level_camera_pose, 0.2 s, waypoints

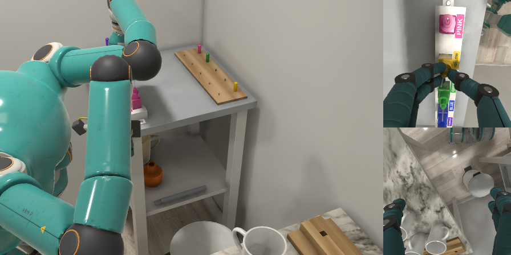R -132 656 705, 0 100 0, 0 0 100, 126, tips 0 -75 146, 12 74 147, -12 74 147. L -187 741 1244, 0 100 -1, -91 0 -41, 1, tips 0 9 146, 12 -10 147, -12 -10 147. Base. Camera 847, 1 60 80, 100 -2 0
R467664426500600500500500600126t500500500i500500500m500500500 L453685561500600499409500459001t500500500i500500500m500500500 B500500500

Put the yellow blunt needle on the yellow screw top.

L453686561500600499409500459000t500494497i500504498m500505498
